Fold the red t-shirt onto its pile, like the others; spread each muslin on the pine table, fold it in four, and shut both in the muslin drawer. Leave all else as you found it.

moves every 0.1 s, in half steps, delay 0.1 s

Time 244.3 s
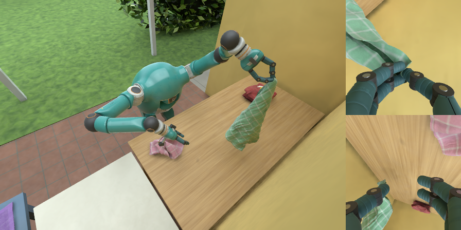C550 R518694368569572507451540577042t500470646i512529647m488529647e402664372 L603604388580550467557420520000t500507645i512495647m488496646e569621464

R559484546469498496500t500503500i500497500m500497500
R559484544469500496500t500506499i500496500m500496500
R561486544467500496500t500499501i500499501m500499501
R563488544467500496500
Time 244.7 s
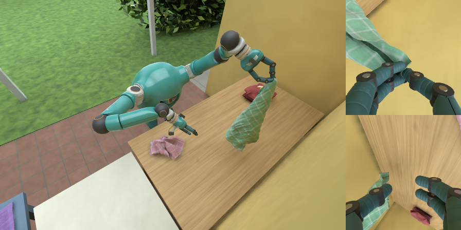C550 R530690378572569490452559565034t500475645i512526646m488526646e414662367 L603604388580550467557420519000t500507645i512495647m488496646e570621464

R564488542469500496500m500501500e587482486
R564490540469498494500t500499500e592482493
R566492539467498495500e597482499
R568494541467500496500
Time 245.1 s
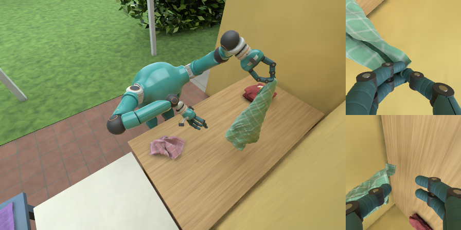C550 R544688387574562475454574548037t500472646i512526647m488526647e433659364 L603604388580550467557420520000t500507645i512495647m488496646e570621464

R568494541469502498500
R570496539470504504500
R572496536469508508500
R575496534471508510500e616468552
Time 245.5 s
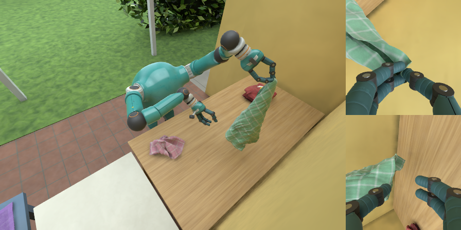C550 R559687395573555460454583531037t500472646i512526647m488527647e457655367 L603604388580550467557420519000t500507645i512495647m488496646e570621464

R577496532471508510500
R579498529471508510500
R581500527471508510500
R584498525471508510500
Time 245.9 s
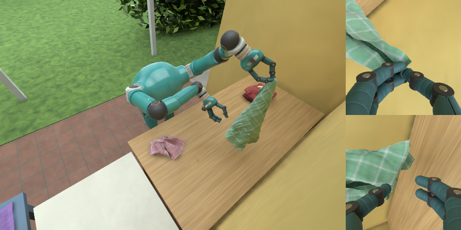C550 R576686402566550444449584515037t500472646i512526647m488527647e481650380 L603604388580550467557420519000t500507645i512495647m488496646e570621464

R586498524471508510500
R586500524471508510500e582500596
R582500521471508510500
R552498513483504506500
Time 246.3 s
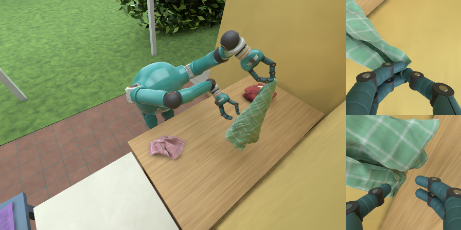C550 R594686407558541430443582500037t500472646i512526647m488527647e500649399 L603604388580550467557420519000t500507645i512495647m488496646e570621464

R517500504
hold
hold
R500500500500500500500
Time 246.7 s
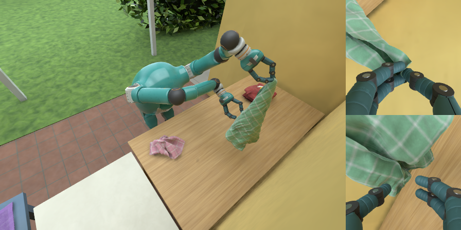C550 R598686408557539427441581497037t500472646i512526647m488527647e505650407 L602604388580550467557420519000t500507645i512495647m488496646e570621464

hold
R500500500
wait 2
R508506487
R515512476
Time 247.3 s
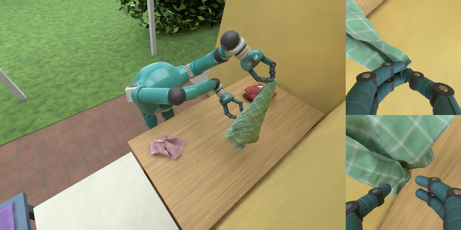C550 R598686408557539427441581497037t500472646i512526647m488527647e505650407 L603604388580550467557420519000t500507645i512495647m488496646e570621464

R518514469
R518512471
R518512471
R516512471
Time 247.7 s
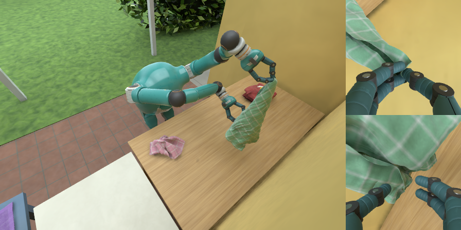C550 R602688402557539427441581497037t500472646i512526647m488527647e506653406 L603604388580550467557420519000t500507645i512495647m488496646e570621464

R516512470
R516512471
R512508482
hold
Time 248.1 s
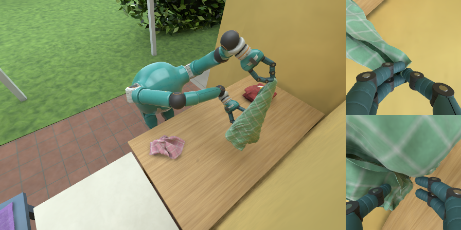C550 R606691396557539427441581497037t500472646i512526647m488527647e507656405 L603604388580550467557420519000t500507645i512495647m488496646e570621464

hold
hold
hold
hold
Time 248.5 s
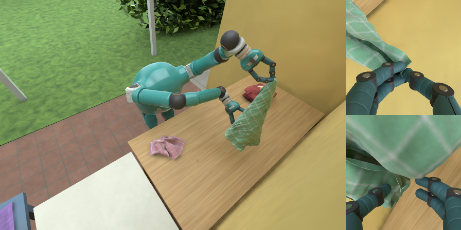C550 R606691395557539427441581497037t500472646i512526647m488527647e507657405 L603604388580550467557420519000t500507645i512495647m488496646e570621464

hold
Rt500505500i500494500m500495500
hold
Rt500505500i500494499m500495500
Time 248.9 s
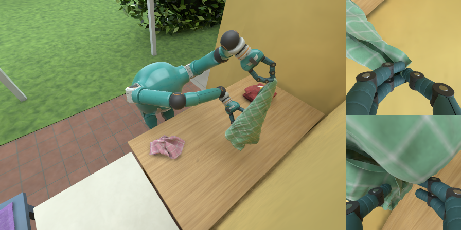C550 R606691395557539427441581497035t500473646i512525647m488526647e507657405 L603604388580550467557420519000t500507645i512495647m488496646e570621464

Rt500505500i500494499m500495500
Rt500505500i500494500m500495500
Rt500505500m500495500
Rt500505500i500495500m500495500
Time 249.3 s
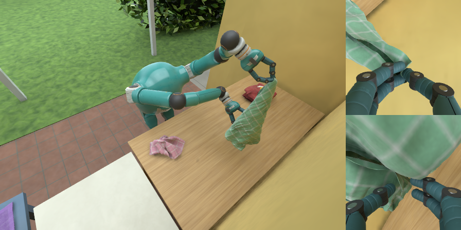C550 R606691395557539427441581497021t500480646i512518646m488519647e507657405 L603604388580550467557420519000t500507645i512495647m488496646e570621464

Rt500505500i500495500m500495500
Rt500505500i500495500m500495500
Rt500505500i500495500m500495500
Rt500505500i500494500m500495500
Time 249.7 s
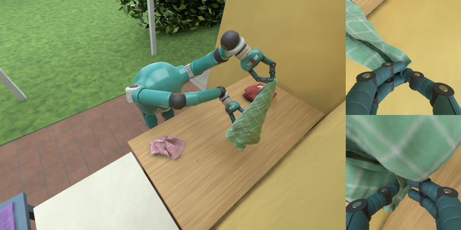C550 R606691395557539427441581497010t500486646i512512647m488514647e507657405 L603604388580550467557420519000t500507645i512495647m488496646e570621464

Rt500505500i500494500m500495500
Rt500505500i500494500m500495500
Rt500505500i500494500m500495500
Rt500506500i500494500m500494500
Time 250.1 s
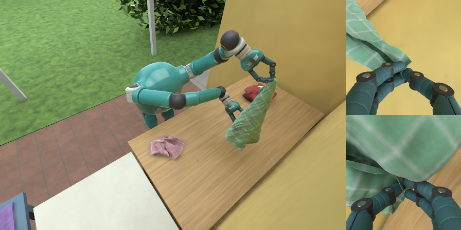C550 R606691395557539427441581497000t500491646i512506647m488508647e507657405 L603604388580550467557420519000t500507645i512495647m488496646e570621464

Rt500506500i500495499m500494500
Rt500503499m500498499
Rt500511494i500489495m500491496
Rt500519490i500484492m500485493
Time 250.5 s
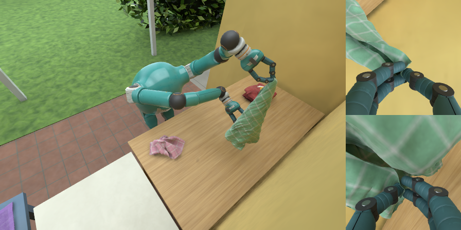C550 R606691395557539427441581497000t500493647i512505649m488505648e507657405 L603604388580550467557420519000t500507645i512495647m488496646e570621464

Rt500523487i500480490m500482491
Ri500481490
hold
hold
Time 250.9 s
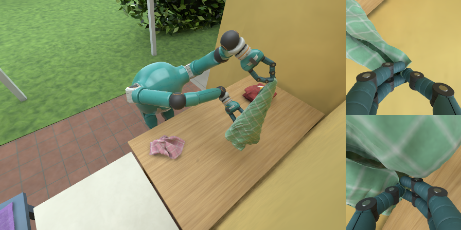C550 R606691395557539427441581497000t500496646i512503648m488503647e507657405 L603604388580550467557420519000t500507645i512495647m488496646e570621464

hold
hold
hold
hold
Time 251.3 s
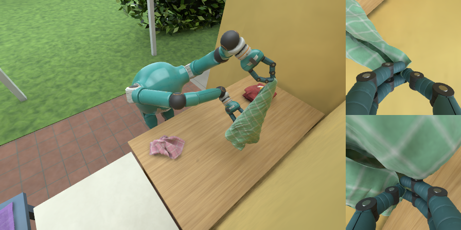C550 R606691395557539427441581497000t500496646i512503648m488503647e507657405 L603604388580550467557420519000t500507645i512495647m488496646e570621464

hold
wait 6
R478496505493490509500 L515506508495500505500
R459492508488480518500 L532512516488500512500
R452488507487478520500 L539514519484502514500
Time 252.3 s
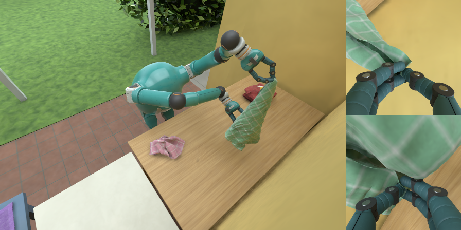C550 R605691395558539428439579494000t500496646i512503648m488503647e505656403 L604604389580550466558421521000t500507645i512495647m488496646e571621465

R454486504487478520500 L537514517484502512500
R456484500487478522500t500520489 L537514517486502512500
R457480498487478522500 L539514517486502512500
R463478495485478522500 L539514517486502512500
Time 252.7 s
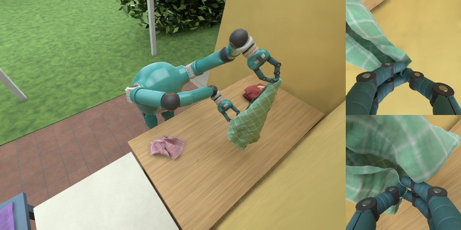C550 R595688396564541435431568475000t500497646i512503648m488503647e496648395 L612608393574553459566430529000t500507645i512495647m488496646e582624472

R465476493485478520500e453462480 L538514515486502514500
R466474489487478520500 L536514515484504514500
R468474486487478522500m500484492 L536514515484502512500
R471472484485478522500 L538514515486502514500
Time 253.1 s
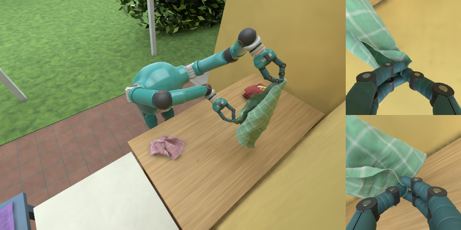C550 R587683395568544441427553456000t500497645i512502648m488503647e486640389 L620611396568555452572441535000t500507645i512495647m488496646e590629478

R473466482483480521500 L538516513488502516500
R474462475483480521500 L538514513488502518500
R475456469483480521500e453486482 L540514513486502518500
R479452463480480519500e455496478 L542514512486502518500
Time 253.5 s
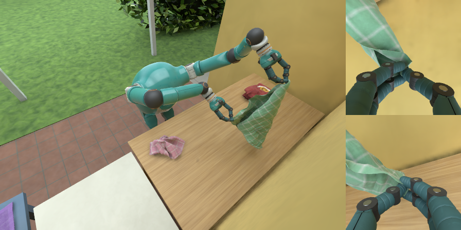C550 R582677391569547446428537441000t500498645i512502647m488504647e476635386 L627614399562556446578451539000t500507645i512495647m488496646e596633484

R482450458480480519500e459494483 L542516512488504518500
R484446456480480519500e464494487 L542516512488504518500
R488442457480480519500e472502486 L540516511488502518500
R494446458480480519500e481502491 L538514509486502518500
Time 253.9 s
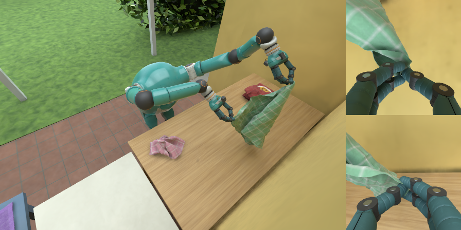C550 R577665382571550450436515425000t500499645i512502647m488504647e467634382 L637617402552559438585468542000t500507645i512495647m488497646e601637489

R498448460478482519500e488494500 L535514507488502518500
R503448465478482519500 L531516506490502518500
R508454471478480517500 L527516506490502516500
R513458474476480517500 L523516505494500513500
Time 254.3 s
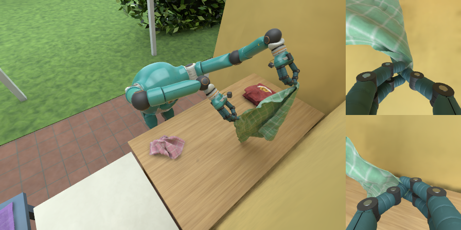C550 R577653373570552452446495416000t500499645i512501647m488504647e464633381 L644621403544559432589483543000t500507645i512495647m488497646e604641491

R515458474474482516500 L523514503496500513500
R514458472474484516500t500517490 L521514503496500513500
R514460472474484516500 L521516503497500510500
R514462472474482514500 L521514503497500510500
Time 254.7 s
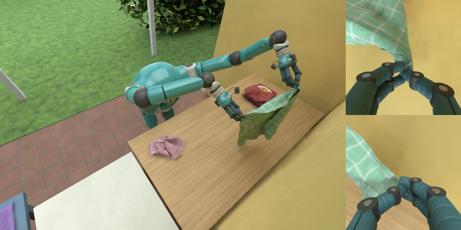C550 R580644367571552452460474412000t500499645i512501647m488504647e466631384 L649624404538560430590494543000t500507645i512495647m488497646e605643492

R516464471474482514500 L518514501497500510500
R516464468474484516500 L514514500497500510500
R518464469474482516500 L514514500495500511500
R518464469474482516500 L514514500495498511500
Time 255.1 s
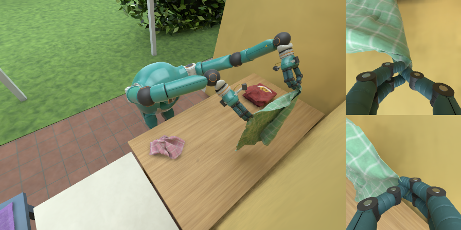C550 R583636361571551452475454415000t500499644i512500647m488504647e471631386 L652627405533562428590502543000t500507645i512495647m488497646e605644491

R516468470476484513500 L510514501497498510500
R509480481485490508500 L504508499499500506500
L502502500
R500500500498500500500
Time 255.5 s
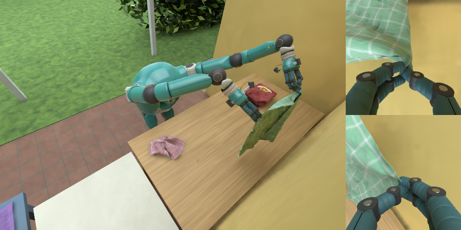C550 R586630355572550452489440421000t500499644i512500647m488504647e476631389 L654630405529562427589509544000t500507645i512495647m488497646e606645491

hold
hold
hold
hold
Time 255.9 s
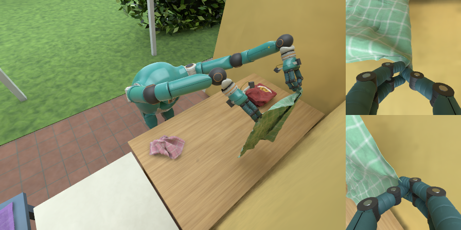C550 R587630355572550452490439422000t500499644i512500647m488504647e476631390 L655630405529562427590510544000t500507645i512495647m488497646e606645491

hold
hold
hold
hold
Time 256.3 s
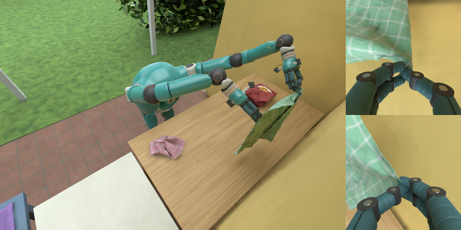C550 R587630355572550452490439422000t500499644i512500647m488504647e476631390 L654630405529562427590509543000t500507645i512495647m488497646e606645491

hold
hold
hold
hold
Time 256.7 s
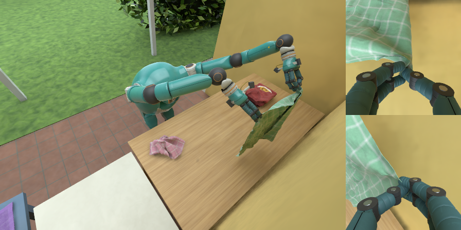C550 R587630355572550452490439422000t500499644i512500647m488504647e476631389 L654630405529562427590509543000t500507645i512495647m488497646e606645491

hold
hold
hold
hold
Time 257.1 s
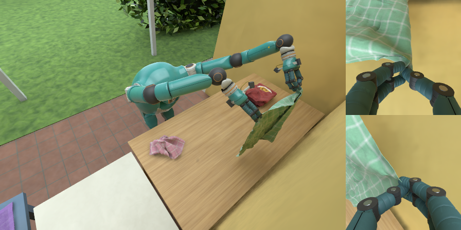C550 R587630355572550452490439422000t500499644i512500647m488504647e476631389 L655630405529562427590509543000t500507645i512495647m488497646e606645491

hold
hold
hold
hold
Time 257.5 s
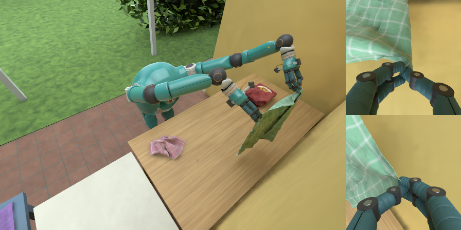C550 R587630355572550452490439422000t500499644i512500647m488504647e476631389 L655630405529562427590509543000t500507645i512495647m488497646e606645491

hold
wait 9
R500502498498498502500 L502502500495492511500
R499504496497496505500 L504506499493484521500
R499506496497496505500 L504506499491480523500
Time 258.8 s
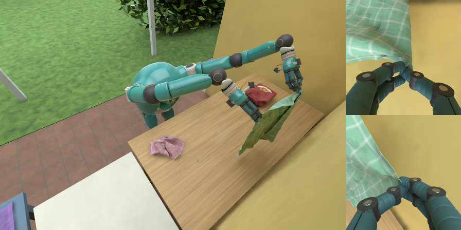C550 R587630355572550452490438422000t500499644i512500647m488504647e476631389 L655630405529562427588513545000t500507645i512495647m488497646e606645491

R499506496496498503500 L504506497491480523500
R499506494496498503500 L504506499491480523500
R499506494497498505500 L504506499491480525500
R499506496497496505500 L504504499491480525500
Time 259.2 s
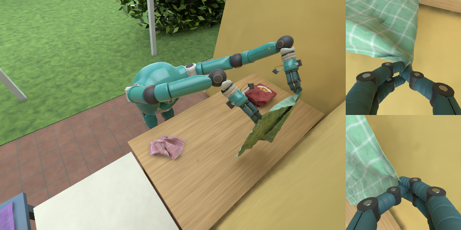C550 R586631354572550452494436424000t500499644i512500647m488504647e476632389 L656631405529562427577531556000t500506645i512495647m488497646e606646491

R499506496497496505500 L504506499491482523500
R497506494497498505500 L504506499491482523500
R499506496497498505500 L504506499491480523500e501500508
R499506496497496505500 L504506499491480523500
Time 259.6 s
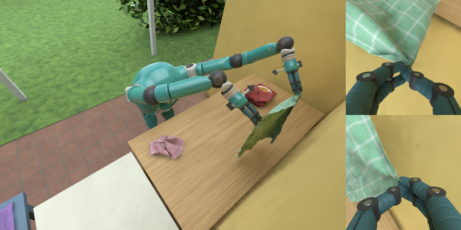C550 R586632353571552452498434425000t500499644i512500647m488504647e476632389 L656632405528562427561548563000t500506645i512495647m488497646e607647491

R499506496497496505500 L504504499491480523500
R497504494496498503500 L504506497491480523500
R499506496496498503500 L504506497491480523500
R499506496497496505500 L504506499491480525500
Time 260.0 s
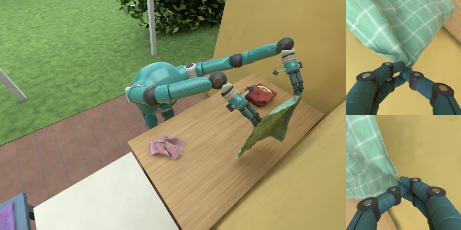C550 R586634352571552453501432427000t500499644i512500647m488504647e476633388 L657634404529562427541561567000t500506645i512495647m488497646e607647492

R499506496497496505500 L504506499491482523500
L502504500494490513500
Rt500515491
L500498500500500500500
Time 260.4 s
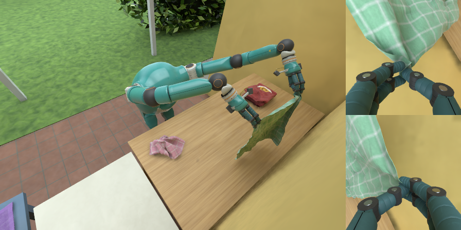C550 R586635351570553453504431428000t500501644i512501647m488503647e476633388 L658635404528561426523570567000t500506645i512495647m488498646e607648492

hold
hold
hold
hold
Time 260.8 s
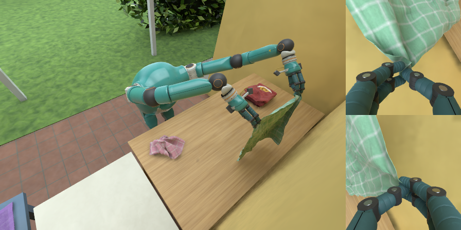C550 R586635351570553453504431428000t500501643i512501647m488503647e476633388 L658635404528561426523570567000t500506645i512495647m488498646e607648492

L500500500
hold
hold
hold
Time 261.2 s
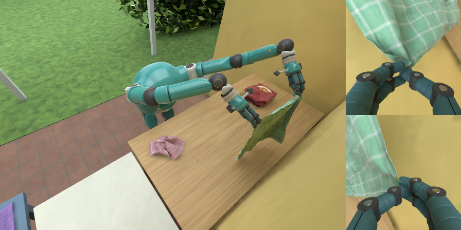C550 R586635351570553453504431428000t500501643i512501647m488503647e476633388 L658635404528561426523570567000t500506645i512495647m488498646e607648492

hold
hold
hold
hold
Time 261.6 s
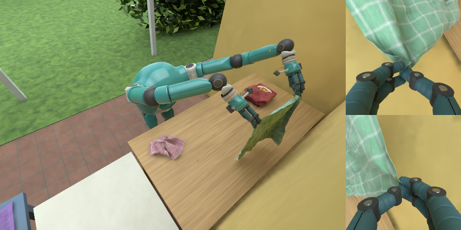C550 R586635351570553453504431428000t500501643i512501647m488503647e476633388 L658635404528561426523570567000t500506645i512495647m488498646e607648492

hold
R495520507501500504500 L495522509502502502500
R488542516501498508500 L490542518504502501500
R487550520501498510500 L491550521506504501500
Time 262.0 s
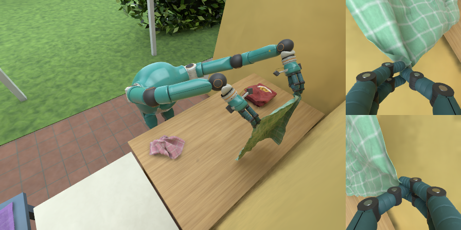C550 R585636352570554453505431428000t500501643i512501647m488503647e476634387 L657636405528562426523570568000t500506645i512495647m488498646e608649493

R487548520503498510500 L487548522506504503500
R485546520503496510500 L487548524506504503500
R483546523503496510500 L485546524506506503500
R483544525503498510500 L485544524506508501500
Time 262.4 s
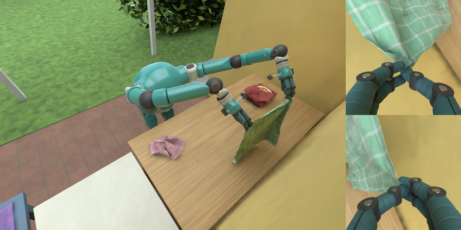C550 R582647356567559455511432427000t500501643i512501647m488503647e472635383 L655647409525565429524567570000t500506645i512495647m488498646e611654503

R483542525505498507500e483496494 L484542527506508501500
R482542527507498507500e483496494 L482542529506508501500
R480538529507498507500e485502492 L482540529506510499500
R478538529505498509500 L480538531506510499500
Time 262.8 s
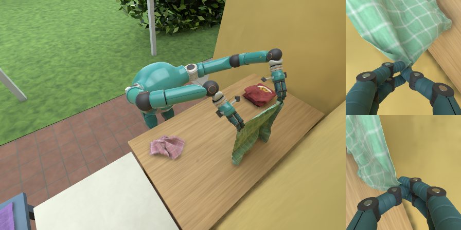C550 R579656361564564458516435426000t500501643i512501647m488503647e468635381 L651656414521568430527565571000t500506645i512495647m488498646e613658512

R478538529507498509500 L478538531506510501500
R478538531507498507500 L478538533506510501500
R478538533507498507500 L478538533506510499500
R476538534507498509500 L476536534506510499500
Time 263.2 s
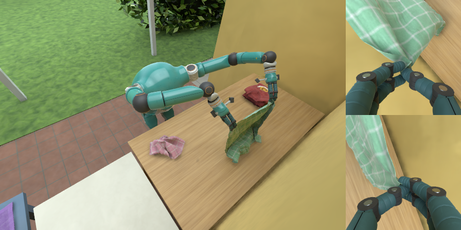C550 R574664368561569462520440423000t500501643i512501647m488503647e464636379 L647664421516571432532561572000t500506645i512495647m488497646e612660521

R476536534507498509500 L476536534506510501500
R476536532505498507500 L478538533506510501500
R476536532505498507500 L478538533506510499500
R478538531507498507500 L476538532506510499500
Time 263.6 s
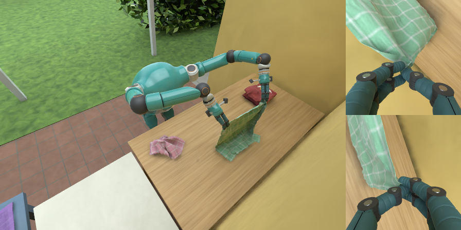C550 R568673376557575466525445420000t500501643i512501647m488503647e462637378 L641673429511575434538558572000t500506645i512495647m488497646e610660531

R478538533507498507500 L476538532506510501500
R478538531507498509500 L480538531506510503500
R478538531507498509500 L480538533506512503500
R478540531507498507500e494500497 L478538531506512503500
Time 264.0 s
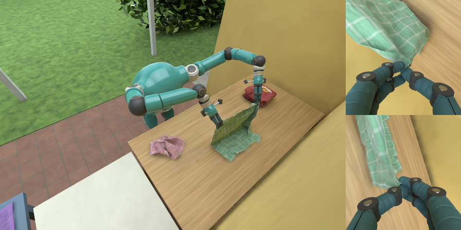C550 R563680382554579470529449419000t500501643i512501647m488503647e460638377 L636680435507577436543555572000t500506645i512495647m488497646e606659539

R478538531505498507500 L478538531505512503500
R478536531505496507500 L480538531505512503500
R478540531507496507500 L480540533506510503500
R480538529507498507500 L480538531506510503500e489502520
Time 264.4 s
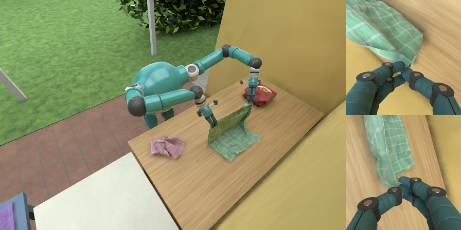C550 R558690390549583475533455417000t500501643i512501647m488503647e459639376 L630690443499580440548554569000t500506645i512495647m488497646e603658545

R480538531507498507500 L478538529507512505500
R478540531507498507500 L478538531506512503500
R478538531507498507500 L478538531506512503500
R478538531505498507500 L478538531506512503500
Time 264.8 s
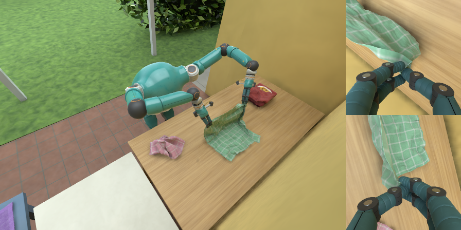C550 R553698396546587480537461415000t500501643i512501647m488503647e459641374 L625698450492582444552552568000t500506645i512495647m488497646e600658550

R480540531505498507500e506504499 L480540531506510503500
R480540531507498507500e504502499 L480540531506510503500
R480536529507498507500e504506497 L480536529506510503500
R486522518 L488522518
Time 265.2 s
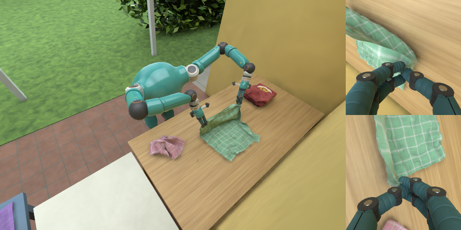C550 R548707403541590485540467414000t500501643i512501647m488503647e460642374 L621707456485584448557550566000t500506645i512495647m488497646e597657554

L497506506500502502500
L500500500
hold
hold
